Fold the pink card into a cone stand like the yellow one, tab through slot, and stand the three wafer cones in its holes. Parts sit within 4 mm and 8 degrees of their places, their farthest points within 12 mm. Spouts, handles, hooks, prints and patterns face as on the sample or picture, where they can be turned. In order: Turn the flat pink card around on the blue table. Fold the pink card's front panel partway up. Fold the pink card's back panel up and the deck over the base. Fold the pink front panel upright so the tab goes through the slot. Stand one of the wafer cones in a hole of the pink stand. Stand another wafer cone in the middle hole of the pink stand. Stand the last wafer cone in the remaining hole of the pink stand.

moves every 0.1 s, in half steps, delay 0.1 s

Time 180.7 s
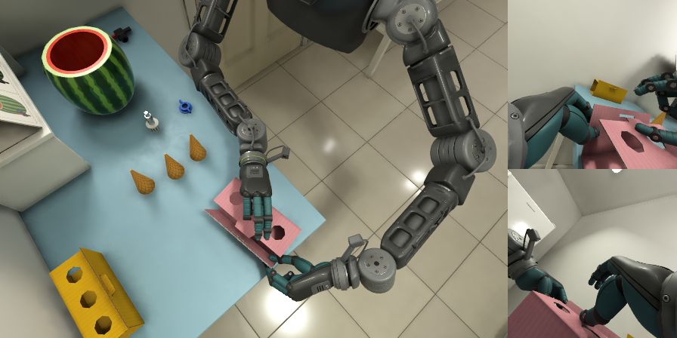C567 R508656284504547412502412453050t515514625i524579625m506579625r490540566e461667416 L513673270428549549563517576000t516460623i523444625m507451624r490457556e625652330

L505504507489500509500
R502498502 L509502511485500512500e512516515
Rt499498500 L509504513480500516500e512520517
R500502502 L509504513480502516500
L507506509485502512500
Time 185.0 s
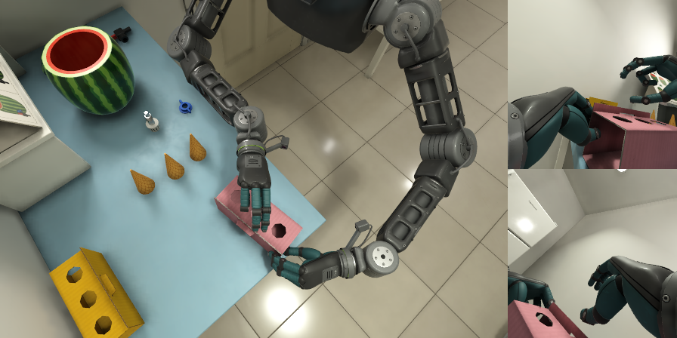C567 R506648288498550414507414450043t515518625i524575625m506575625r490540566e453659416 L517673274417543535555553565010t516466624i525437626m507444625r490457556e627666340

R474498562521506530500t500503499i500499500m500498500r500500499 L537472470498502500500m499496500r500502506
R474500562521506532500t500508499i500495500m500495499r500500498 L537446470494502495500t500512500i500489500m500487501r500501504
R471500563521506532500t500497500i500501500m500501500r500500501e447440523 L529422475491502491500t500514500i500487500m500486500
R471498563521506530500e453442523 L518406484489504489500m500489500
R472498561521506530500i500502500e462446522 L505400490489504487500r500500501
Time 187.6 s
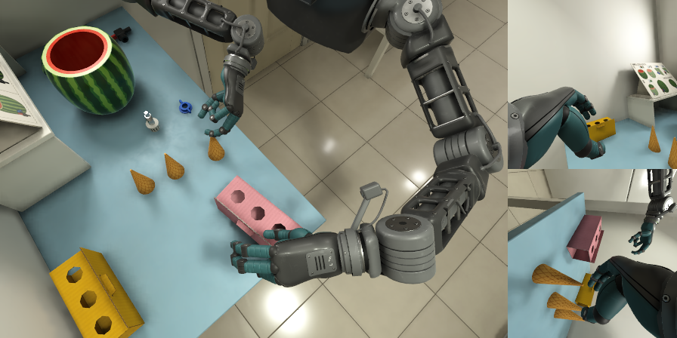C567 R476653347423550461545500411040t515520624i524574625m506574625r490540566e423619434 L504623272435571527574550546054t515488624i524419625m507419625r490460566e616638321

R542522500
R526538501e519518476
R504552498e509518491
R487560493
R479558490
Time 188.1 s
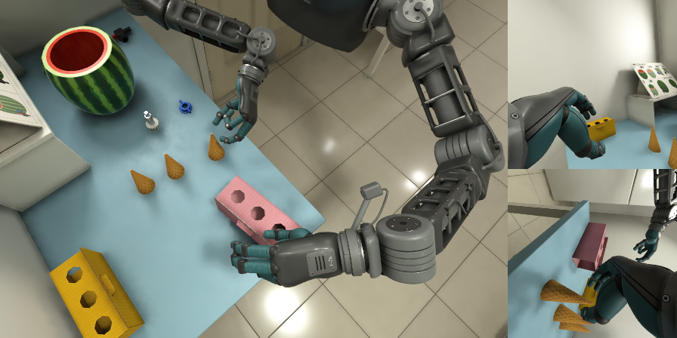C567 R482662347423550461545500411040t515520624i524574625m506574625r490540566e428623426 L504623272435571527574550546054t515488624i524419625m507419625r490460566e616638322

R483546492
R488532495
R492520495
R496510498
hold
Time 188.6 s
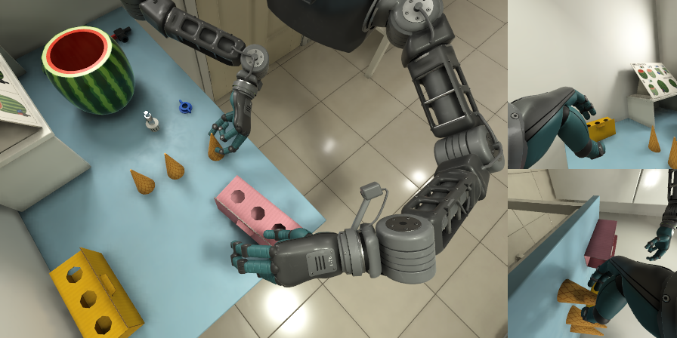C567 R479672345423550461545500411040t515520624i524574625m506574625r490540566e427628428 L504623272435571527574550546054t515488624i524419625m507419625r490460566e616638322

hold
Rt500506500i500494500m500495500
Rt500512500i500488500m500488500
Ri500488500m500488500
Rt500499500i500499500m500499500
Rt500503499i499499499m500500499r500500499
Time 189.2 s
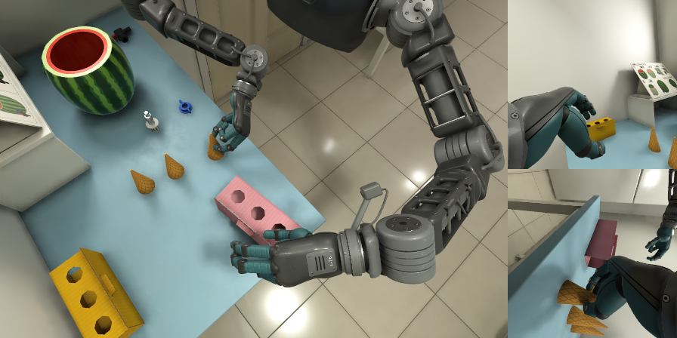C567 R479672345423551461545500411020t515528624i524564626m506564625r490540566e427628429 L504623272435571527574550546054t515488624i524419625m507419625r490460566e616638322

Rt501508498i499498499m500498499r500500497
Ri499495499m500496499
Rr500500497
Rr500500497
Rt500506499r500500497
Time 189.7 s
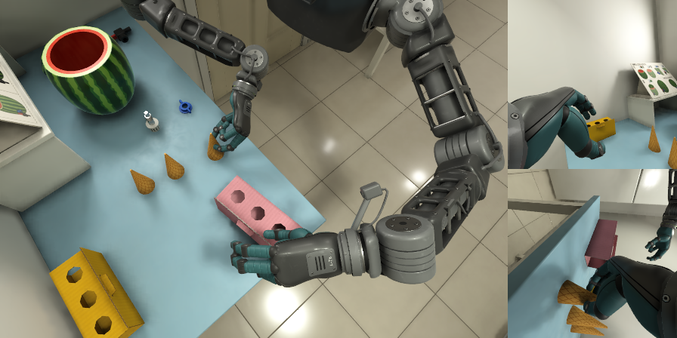C567 R479672345423551461545500411019t515530624i523564625m507564625r490540562e427628429 L504623272435571527574550546054t515488624i524419625m507419625r490460566e616638322

Ri500496499m500497499r500500497
R500498500r500501497 L498500502
R500486498498500498500 L491506511
R500472496494502495500 L481514526
R499458492487504487500t501507498i499496499r500501498e493490507 L467526547
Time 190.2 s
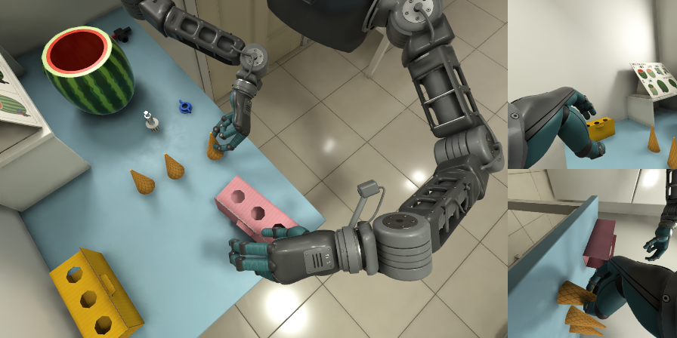C567 R479670345424551460545499411018t515530624i524563625m507564625r490541558e426628429 L503624274435571527574550546054t515488624i524419625m507419625r490460566e616638322

R499450488480504480500e491494513 L460532558
R497448486476506475500e493500513 L464528553
R500450484475506473500 L474516536
R500450482475506473500 L488510517
R500450482473508473500
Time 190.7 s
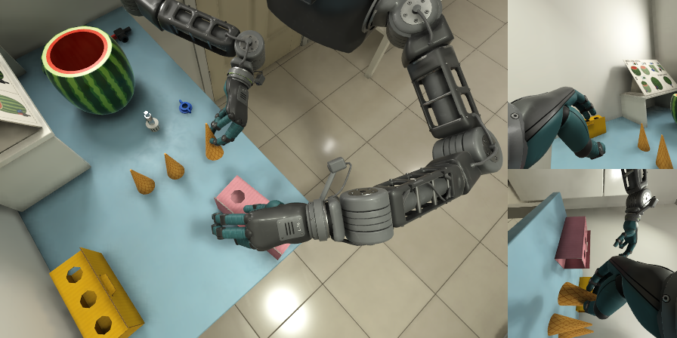C567 R479657341433558454538473411017t515531624i523563625m507564625r490542556e425627432 L494630286435571527574550546054t515488624i524419625m507419625r490460566e618641323

R500450482473508473500 L500500500
R500450482472506475500e500510504
R500450482472506475500e502508500
R500454480475506473500e502512498
R501466474475506473500e507518493
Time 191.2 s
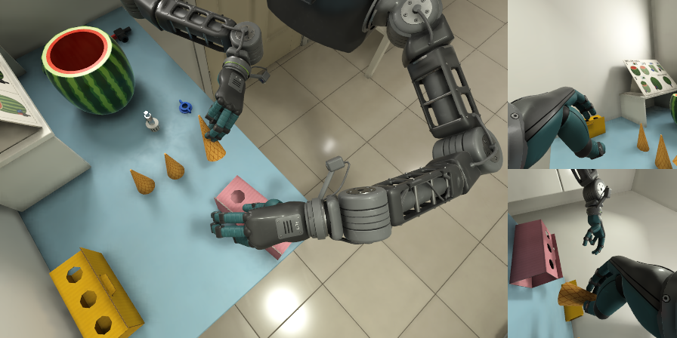C567 R479644336444560443521444420017t515531624i523563625m507564625r490542556e424630433 L494630286435571527574550546054t515488624i524419625m507419625r490460566e618641323

R500474466473506473500e513524487
R502486458473508473500t500506499m499496499r500501500e516526482
R501496452475508473500e522532478
R503500450474506475500e527538477
R501498450472506475500e529536477
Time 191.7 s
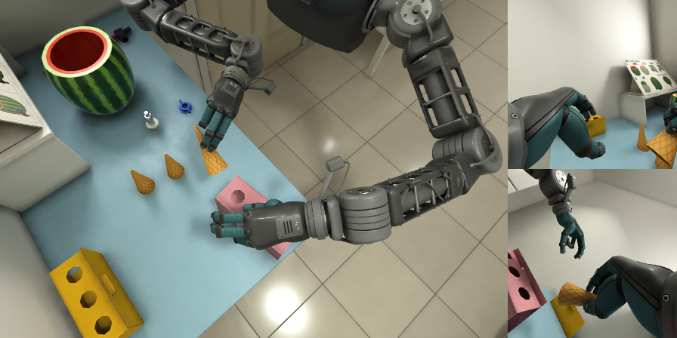C567 R480639324455558433499424435017t515531624i523562625m506563625r490543556e428637429 L494630286435571527574550546054t515488624i524419625m507419625r490460566e617641323

R501500450473506473500t500508498i500497500e531534475
R501500448473506473500e533530473
R503500448473506473500
R503498450473506473500i500496499m500495498
R503500452474508475500
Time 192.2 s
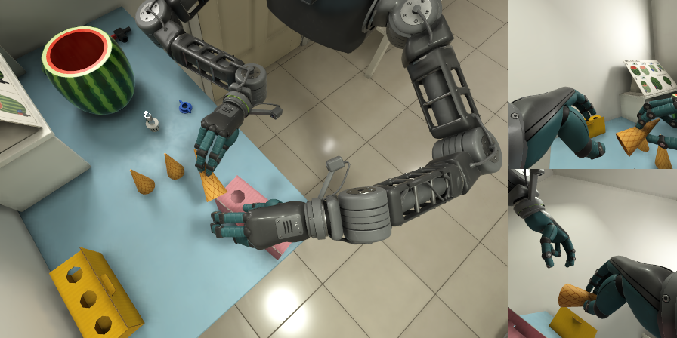C567 R481638310464550421475414456017t515531624i523562625m506563625r490543556e437646422 L494630286435571527574550546054t515488624i524419625m507419625r490460566e617641323

R503500454476506475500
R502500464480504480500
R500500476487504489500
R501500488492502495500
hold
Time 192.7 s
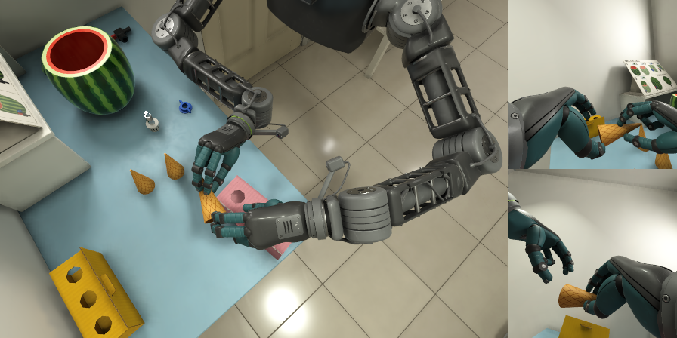C567 R481638300468542415458413473016t515531624i524561625m506563625r490543556e446652416 L494630286435571527574550546054t515488624i524419625m507419625r490460566e617641323

hold
Rt500504499m500497500
Rt500502500i500499500
Rt500494502i500502501m501502502r500499502
Rt500497501i500501500m500501500r500497510
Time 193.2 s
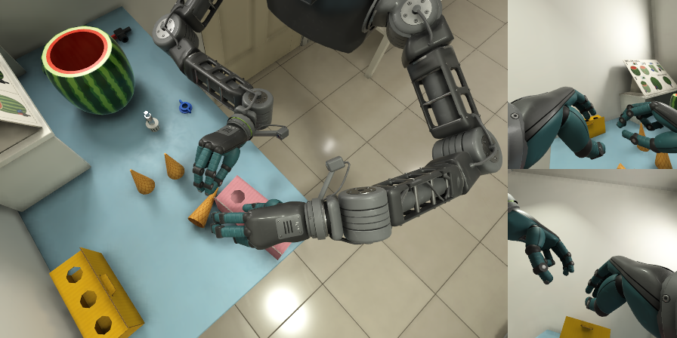C567 R482638300468541415458413474005t515538623i523558625m506559624r490543556e447652416 L494630286435571527574550546054t515488624i524419625m507419625r490460566e617641323

Rt500496502i500502501m500501501
Rt500499501
hold
hold
R499488510e490490503 L492508501498506498500
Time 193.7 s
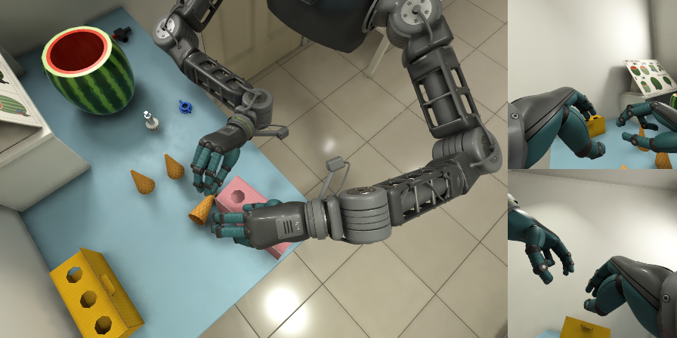C567 R482638300468541415458413474012t515533625i523560626m506560626r490540566e447652416 L494630286435571527574550546054t515488624i524419625m507419625r490460566e617641323

R498474524 L481518504494514495500
R496476524 L479516504494512497500
R497488512 L490508503
hold
L502500498500500498500
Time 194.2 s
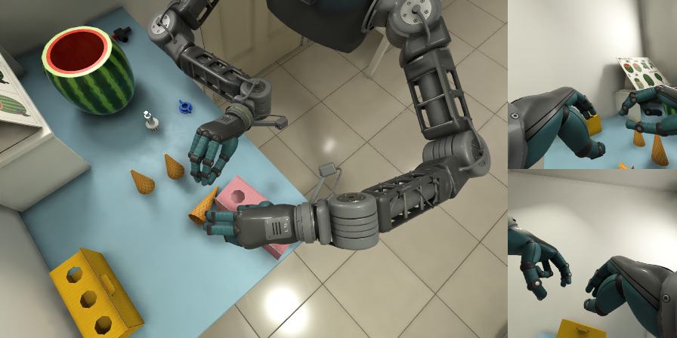C567 R481634304468541415458413474012t515533625i523560626m506560626r490540566e444651417 L491633287438573529577550539054t515488624i524419625m507419625r490460566e613643322

hold
hold
R499490510t500495500i500505500m500505500 L492506501498504498500
R500478522t500486500i500514500m500514500 L486516503494512495500
R496462538 L471528505491520493500
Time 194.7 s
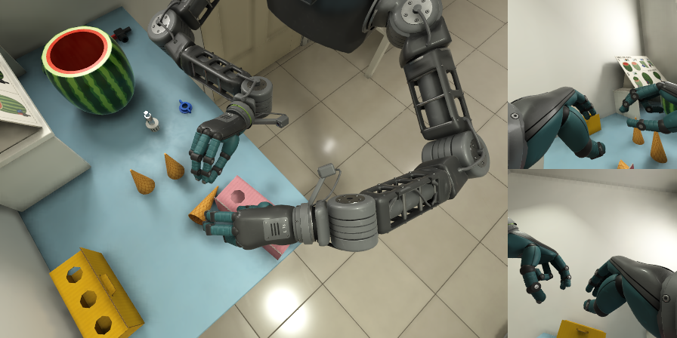C567 R481633305468541415458413474018t515531625i523563626m506563626r490540566e444651417 L491634287440575530579549537054t515488624i524419625m507419625r490460566e612643322

R491452551 L461536510489526493500
R484454561e465486529 L455542511487530491500
R473462564e460486536 L455544509487532489500
R461476562e457492548 L455542509487532489500
R456488558e456498556 L455542511485532490500
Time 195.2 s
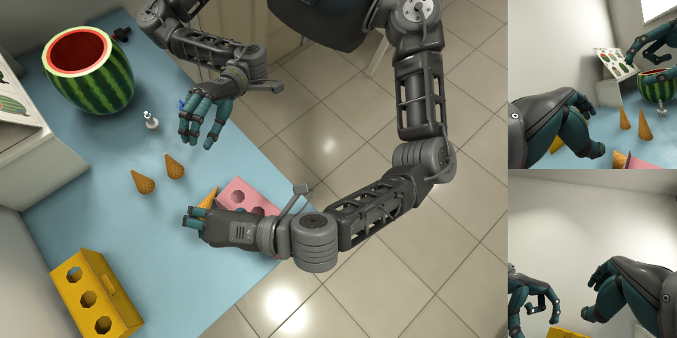C567 R477622320468541415458413474040t515520625i523574626m506574626r490540566e436648424 L481644289456582535589544509054t515488624i524419625m507419625r490460566e596644320

R463498544 L459544512485530490500
R475500530 L467550511485530488500
R487500513 L479552510485532488500
R496500504 L485556510485532488500
L489558513487530489500
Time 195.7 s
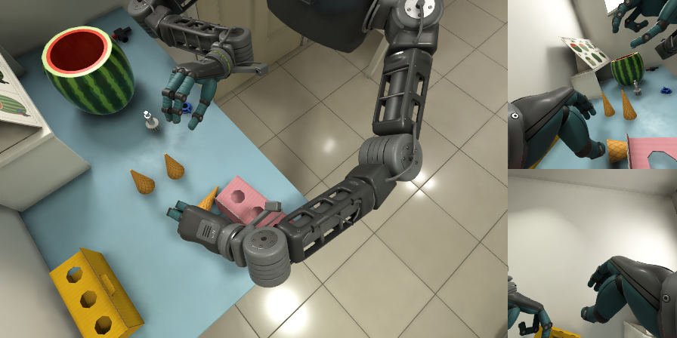C567 R469621329468541415458413474040t515520625i523574626m506574626r490540566e429648434 L473658292474590534591535477054t515488624i524419625m507419625r490460566e576642320

L493554513487528491500
L495540510489522493500
L497528506492514495500
hold
L500504500500502498500
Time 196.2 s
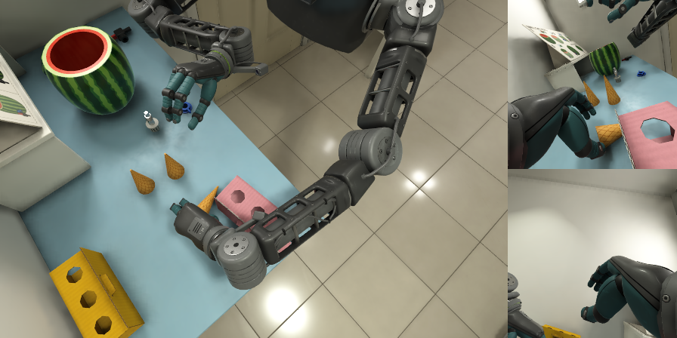C567 R469621329468541415458413474040t515520625i523574626m506574626r490540566e429648434 L471669294486595529586526456054t515488624i524419625m507419625r490460566e565640323

L500500500
hold
hold
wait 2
R498500498
hold
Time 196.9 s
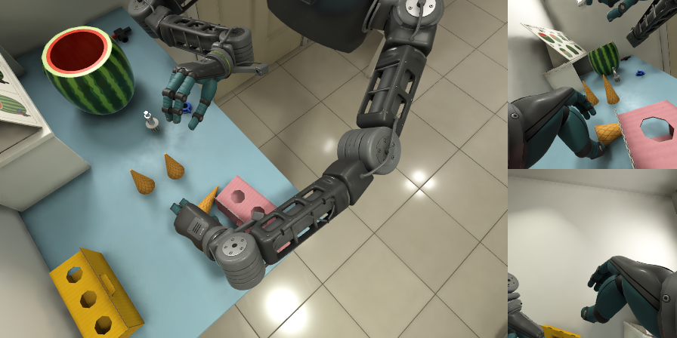C567 R469621329468541415458413474040t515520625i523574626m506574626r490540566e429648434 L471669294487595530586525456054t515488624i524419625m507419625r490460566e564639323

hold
hold
L498506502
L496514504
L493524505
L491532509
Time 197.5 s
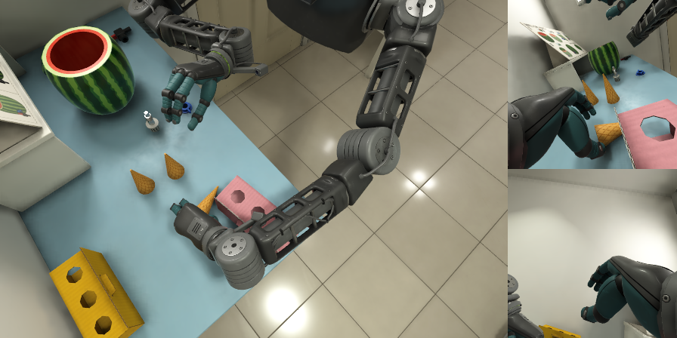C567 R469621328468541415458413474040t515520625i523574626m506574626r490540566e429648434 L471670295487595529586525456054t515488624i524419625m507419625r490460566e564640323

L491536511500498500500
L493534511
L495526508
L497518506
hold
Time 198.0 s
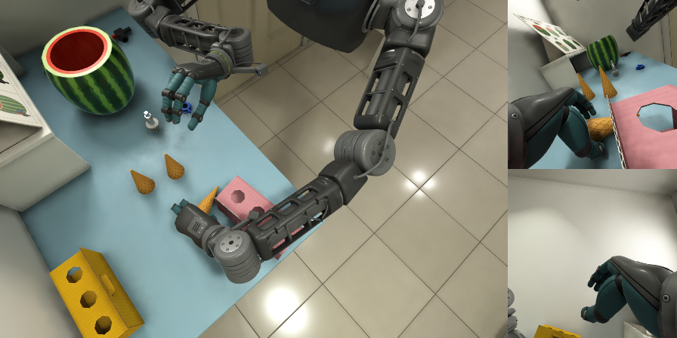C567 R469621328468541415458413474040t515520625i523574626m506574626r490540566e429648434 L469679297487595530587525457054t515488624i524419625m507419625r490460566e564644325

hold
hold
Lt500488500i500512500m500512500
Lt500495500i500502500m500502500
Lt500491499i500503499m500503499r500500498
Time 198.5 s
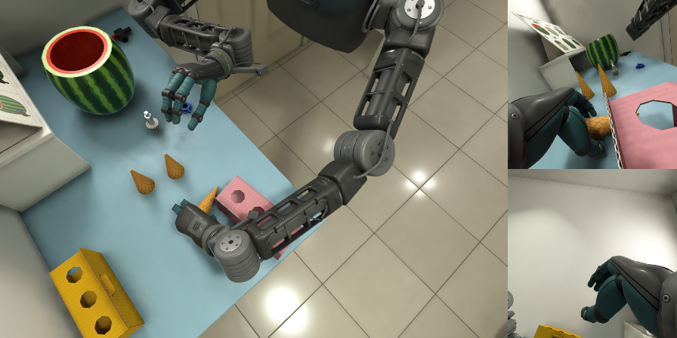C567 R469621328468541415458413474040t515520625i523574626m506574626r490540566e429648434 L469680297487595529587525457043t515482624i524425625m507425625r490460566e564645325

Lt500501500i500502500m500501500r500499500
Lt500497500i500504500m500504500
Lt500493499i499505500m500506499r500499498
Lr500500497
Lt500492499i500504500m499505499r500500497
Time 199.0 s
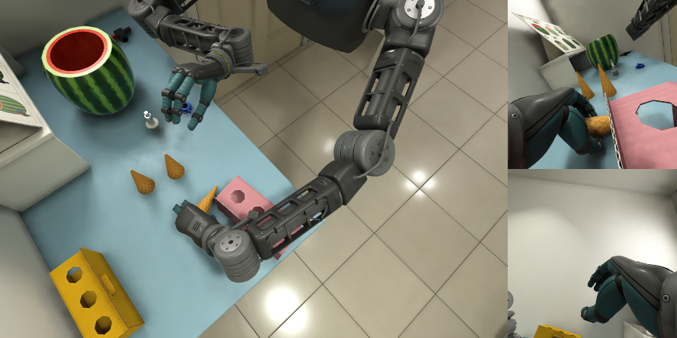C567 R469621328468541415458413474040t515520625i523574626m506574626r490540566e429648434 L469680297487595529587525457039t515480624i523428625m507425625r490459564e564645325

Lr500500497
Lt500492499m500505499r500500497
Lr500500497
L498490500498500500500
L494474499r500499497e501482494
R500502500504500502500 L492450497494498501500
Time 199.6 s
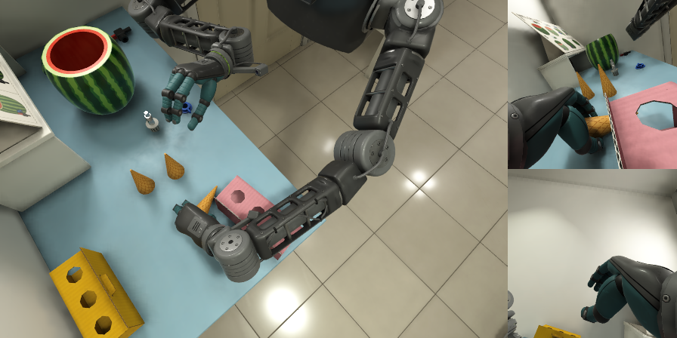C567 R469621328468541415458413474040t515520625i523574626m506574626r490540566e429648434 L469679297487595529587525457038t515480624i524428626m507426625r490459559e564644325

R500504500508500505500 L490424497484494502500
R498510500515502508500 L494412497476492503500t501492499r500499499
R498518500523502512500 L496408500469490505500
R496522498528502517500e492478497 L500412500465488504500
R496524498530502519500e492474495 L504414500463488504500
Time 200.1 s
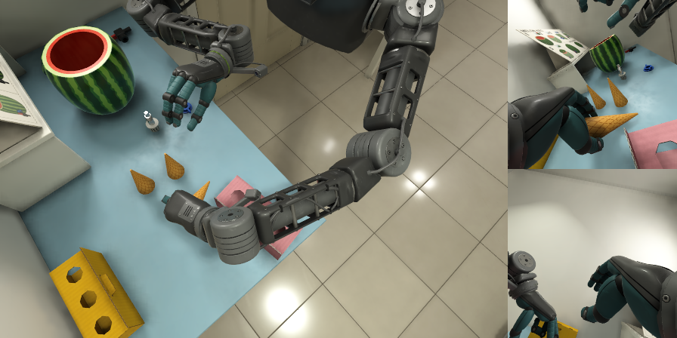C567 R469623329465548420463414465040t515520625i523574626m506574626r490540566e428646434 L467660296484598512588520458038t515480624i524428626m507426625r490457556e570638321

R496524500532504519500e495474491 L516422500463488504500
R496526500532504519500e499474488 L530434501463488504500
R498526498532504517500 L544444501465488506500
R496524498532502517500 L554452502465488504500
R496524498532502519500 L558456500465488504500
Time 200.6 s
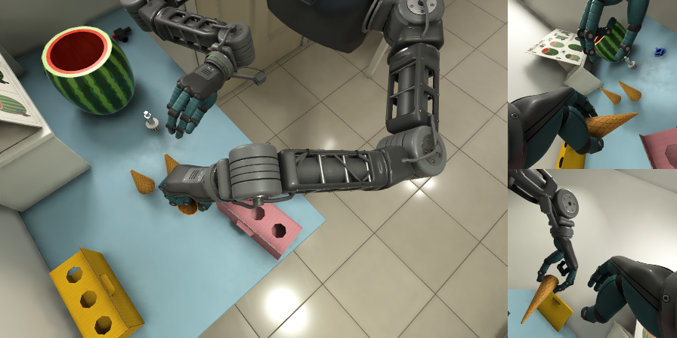C567 R467631329453562437477422441040t515520625i523574626m506574626r490540566e427640432 L473641295480595476592510463038t515480624i524428626m507426625r490457556e583631317

R496526498530504519500 L556458500463488504500e571480497
R496526498530504517500 L559468498463488504500e570484501
R498526498532502517500 L563482496465488504500e574490506
R496528498532502517500 L567498493465486504500
R496526498530504519500 L569508489464486502500
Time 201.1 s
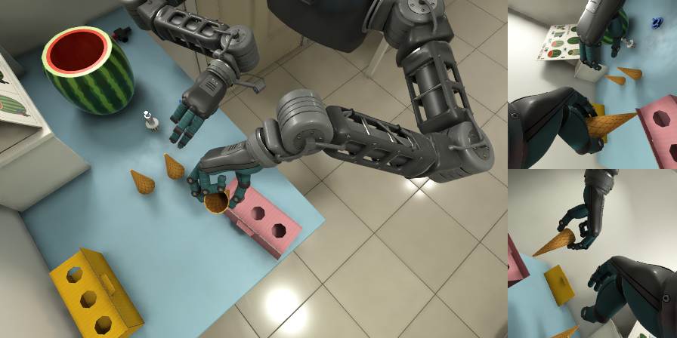C567 R466638329440568458487440421040t515520625i523574626m506574626r490540566e429635427 L489631294480580444596504472038t515480624i524428626m507426625r490457556e603627317

R496526498530504519500e512476477 L571514489464488502500
R494526497532502519500 L571514489463488504500
R492526499532502517500 L569516489465488504500
R490526499532504517500 L569516489465488504500
R490526499530504517500 L559514490470488503500
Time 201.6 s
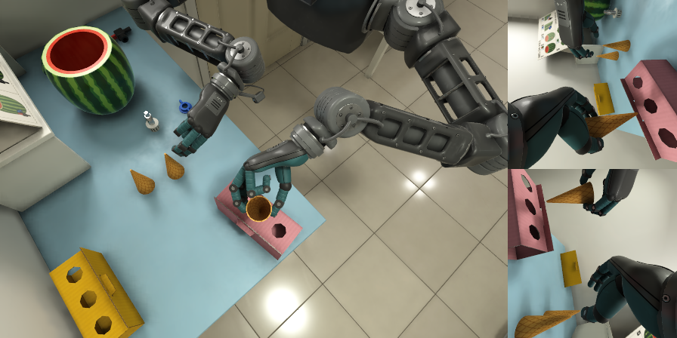C567 R464645329427565479494464407040t515520625i523574626m506574626r490540566e432630422 L508633290486556418599500483038t515480624i524428626m507426625r490457556e625628323

R488526497530502519500 L543510492478492502500
R488524497530502519500 L525504495486496501500
R488524499530504517500
R490520499527504515500
R492516499519502510500
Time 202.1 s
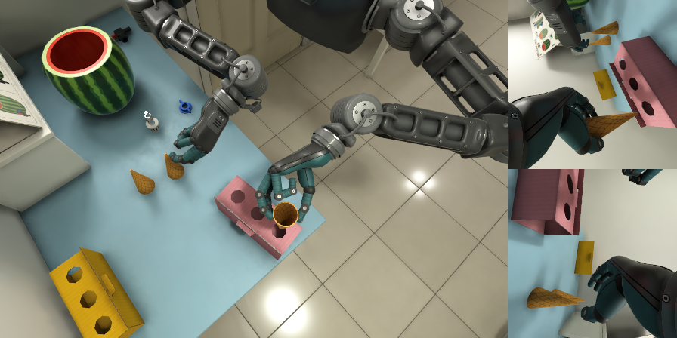C567 R460652330416555499495491401040t515520625i523574626m506574626r490540566e436628417 L518634288490540409599500489038t515480624i524428626m507426625r490457556e635627328

R496508500511500507500
R498504500
hold
hold
R494514499e498496502 L500516500500500502500
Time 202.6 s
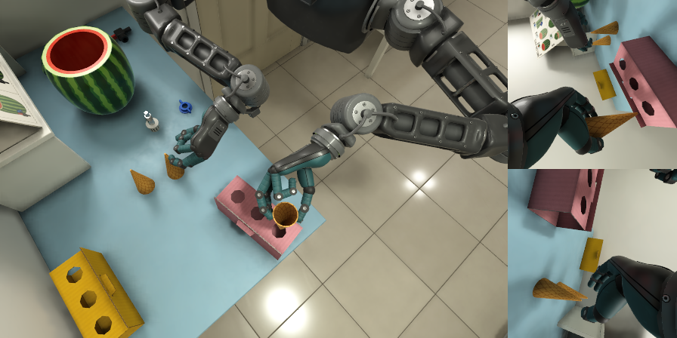C567 R459654330413550505495500400040t515520625i523574626m506574626r490540566e438627415 L518634288490540409599500489038t515480624i524428626m507426625r490457556e635627328

R488528499e495506506 L500534498500500504500
R478546498e493516509 L502558500500500504500
R474560495 L502576500498500504500
R472560495 L502580500
R476554498 L500572500
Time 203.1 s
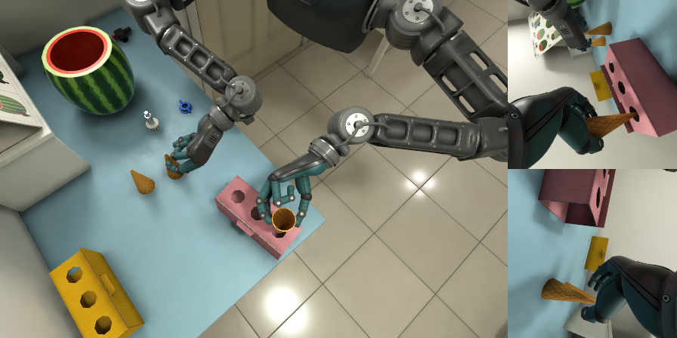C567 R455663329413550505494500400040t515520625i523574626m506574626r490540566e436630417 L518645288489539408599503489038t515480624i524428626m507426625r490457556e637630330

R482538498 L500554500
R490524501t500507500i500493500m500493500 L500536500
R496510500t500513500i500487500m500487500 L500522498
Rt500510500i500490500m500490500 L500512498t499492499i499503499
Rt500506499i500496499m500497499r500500499
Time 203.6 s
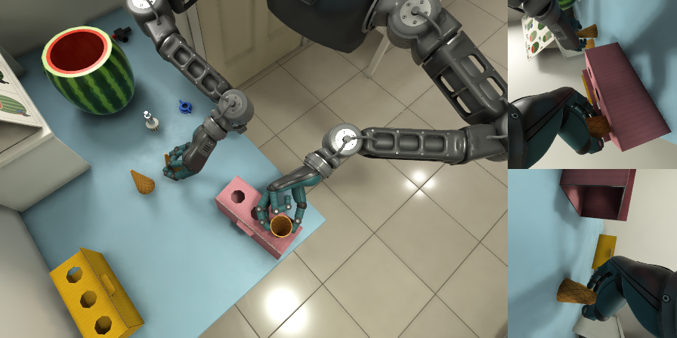C567 R451672329413550505495500400027t515526625i523568626m506567626r490540566e435634419 L518658287489539408599503489038t515480624i524428626m507426625r490457556e637633331

Rt501509497i499496498m500499498r500500497 L500502500t500494499m500504499
Lt501498500i500501500m500501500
Rt501509498i499493498m500496499r500500497 Lt501501500i501499500m500499500
Rr500500497 Lt501503500i501496500m500497500
Rr500500497 Lt501505500i500495500m500495500
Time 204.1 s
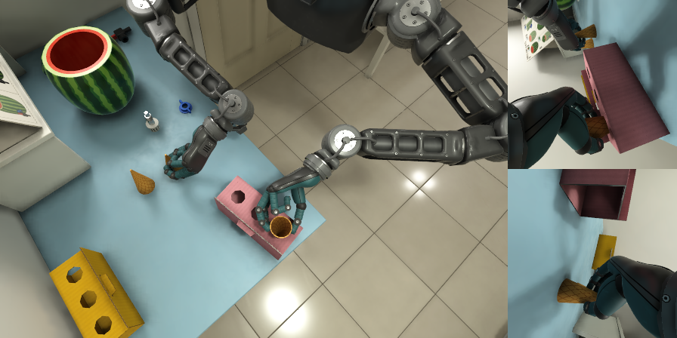C567 R451672329413550505495500400020t515530624i523566626m506564625r490540563e435634419 L518659287489539408599503489040t515481624i524428625m507425625r490457556e637634331

Rr500500497 Lt500507500i500491500m500493500r500502504
Lt500505500i500494500m500496500r500501505
Rt502509498m500498499r500501497 Lt500502500r500501505
Lr500501505
Lr500501504
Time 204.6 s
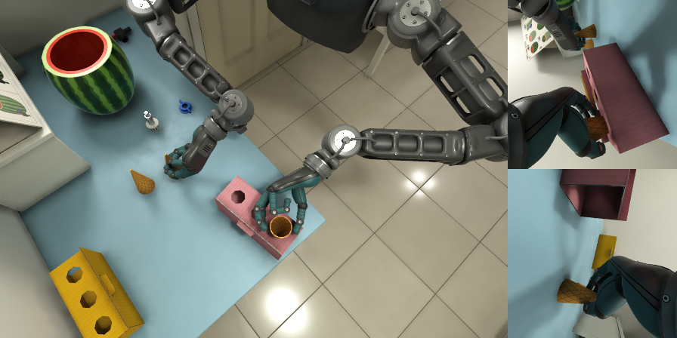C567 R451672329413550505495500400020t515529624i523566625m506563625r490540558e435634419 L518659287489539408599503489054t515488624i524419625m507418625r490459561e637634331

Rr500501499 Lr500501503
hold
Lr500500501
R500498500r500501499 L500498502
R500488500496500498500 L502492516
R502474498492500495500 L503484532502500502500
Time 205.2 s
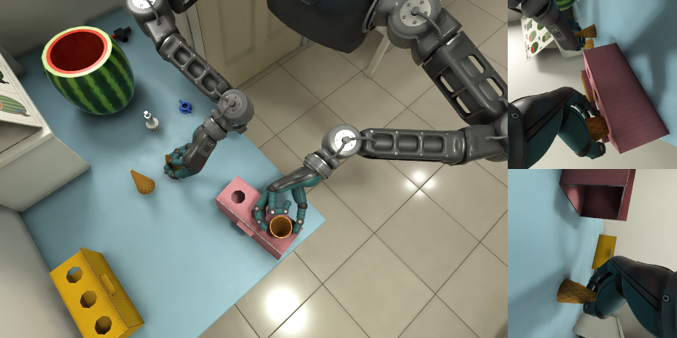C567 R451672329414550504495500400020t515529624i523566625m506563625r490543556e435634419 L518659288489539408599503489054t515488624i524419625m507418625r490460566e637634331

R504460496485498490500 L502474540510500505500
R507450493477498486500 L498468536517500508500
R509446491472498483500 L492464517525500513500
R511448491470498483500e486492515 L488464501531500515500
R511450491468498483500e486492515 L487466493535500516500
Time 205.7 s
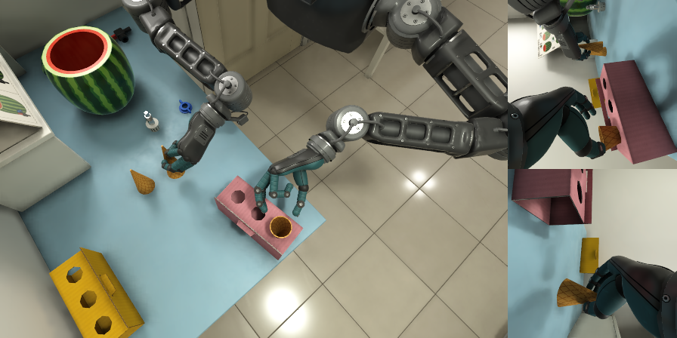C567 R453660327420560493495482402020t515529624i523566625m506563625r490543555e433633421 L517652296485551415599512490054t515488624i524419625m507418625r490460566e639631331

R511450491468496481500 L487468491537500516500
R511452491468496481500 L487468491536500518500
R509452491468498481500 L487468491534500518500
R511452491468498481500 L487470491535500516500
R511454491468498481500 L487470491535500516500
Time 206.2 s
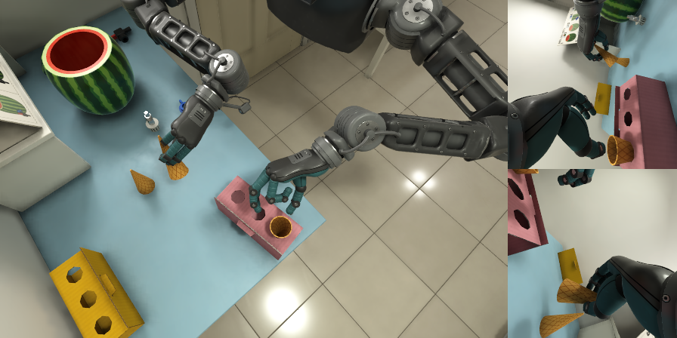C567 R457647323432568472491454411020t515529624i523566625m506563625r490543555e430633425 L514644294476573436596528497054t515488624i524419625m507418625r490460566e637628330

R515462488468498483500e497508506 L487470491534500518500
R520472482468496483500e502510500 L489470489536500518500
R527486475468496481500 L489470489536500518500e494492495
R531494471468498481500 L489472489535500516500
R534498467468498481500 L487472489535502516500
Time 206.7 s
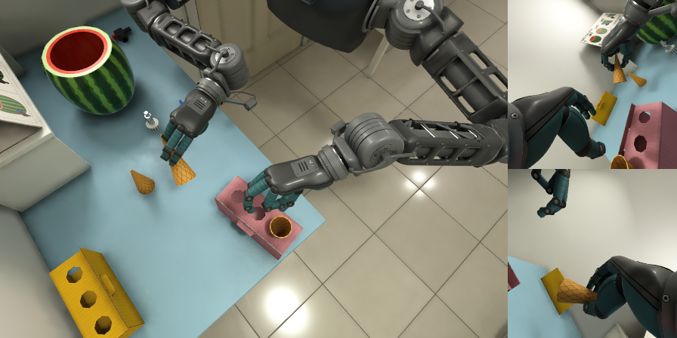C567 R462639318445567450483432428020t515529624i524566625m506563625r490543555e430636426 L510636293464585463590542509054t515488624i524419625m507418625r490460566e635627328

R536500467468496483500 L487474489535502516500
R534500467468498483500 L485478488534500518500
R534500467468498481500 L481484488534500518500
R534502467466496480500 L477492486537500516500
R534502467466496482500e530528481 L473496485537500516500
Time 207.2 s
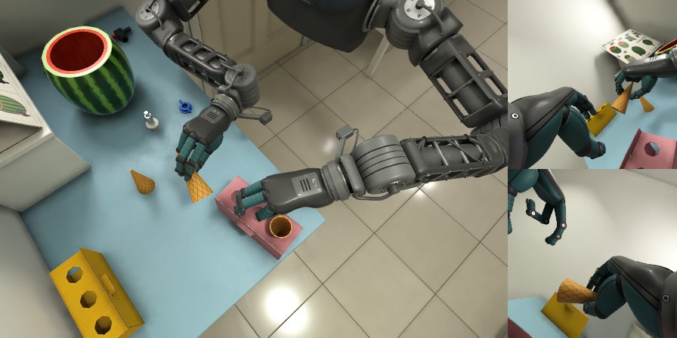C567 R472639308458558430470418451020t515529624i523566625m506563625r490543555e437645421 L505631290451587492584550524054t515488624i524419625m507418625r490460566e631628326

R533502469468498483500e533522477 L471500485534500518500
R533500471472498483500 L471500485534500518500e473514489
R527500477477496486500 L473500485535500516500
R518502484485498490500 L475500485533500515500
R507500493492500495500 L479500488525500513500
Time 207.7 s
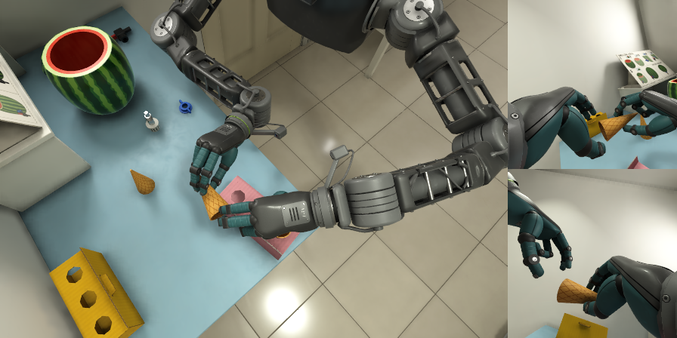C567 R480639300467543416459414472020t515529624i524566625m506563625r490543555e446651416 L497630288439577519576551540054t515488624i524419625m507418625r490460566e624633323

L487502493517500508500
L494500497
L498500500
hold
hold
L494508503502500500500
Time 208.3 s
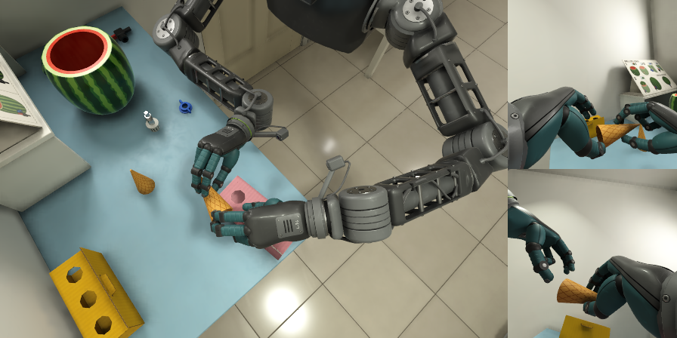C567 R481638299468542415457414473020t515529624i524566625m506563625r490543555e447652415 L494630287435571527574550545054t515488624i524419625m507418625r490460566e620636322

L485516507502500502500
R500500500 L475526511502500502500
L468532515502500502500
L472530513
L481520508
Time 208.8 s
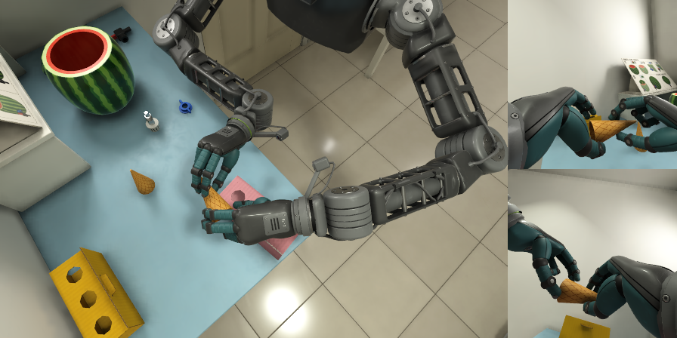C567 R481638299468542415458414473020t515529624i524566625m506563625r490543555e447652415 L489635289434570529573550546054t515488624i524419625m507418625r490460566e617638322

L491510505
hold
L500500500
Lt500494500i500506500m500506500
Lt500488500i500512500m500512500
Lt500498500i499501500m500501500
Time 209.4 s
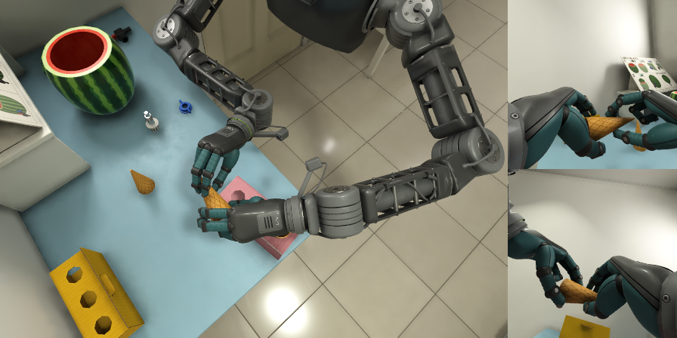C567 R481638299468542415458414473020t515529624i524566625m506563625r490543555e447652415 L487637290434570528573550546051t515486624i524420625m507420625r490460566e616639322

Lt500494499i499502500m499502499r500500498
Lt500492499i499502500m499503499r500500497
Lt500491498i500505499m500505499r500500497
Lt500492499i500504499m500505499r500500497
Lm500505499r500500497
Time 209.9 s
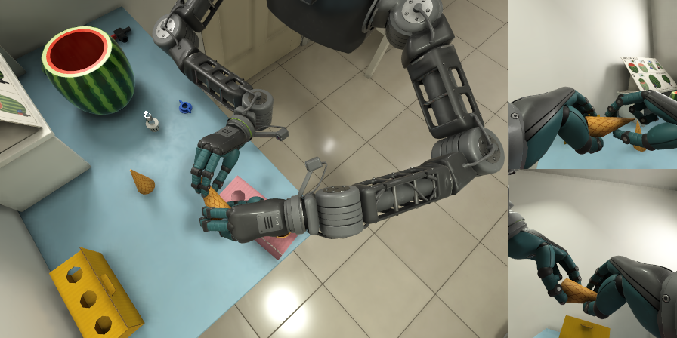C567 R481638299468542415457414473020t515529624i523566626m506563625r490543555e447652415 L487637290434570528573550546038t515479624i523427625m506425625r490460563e616639322

Lr500500497
Rt501507498i500495499 Lr500500497
Rt500502500i500498500m500499500 Lr500499497
R500498504t500499500i500501500m500501500
R500494520t500497500i499503500m500503500
